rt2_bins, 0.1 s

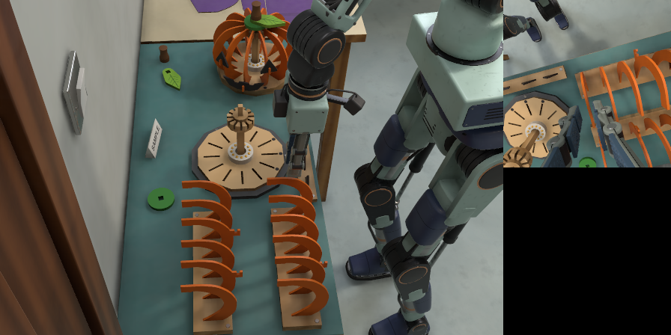R 415 177 987, 5 -1 -100, 13 99 0, 20. Base. Camera 641 892 1848, -13 -63 -76, -98 19 1

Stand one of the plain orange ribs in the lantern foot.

0 128 128 121 128 128 128 218 128 128 128
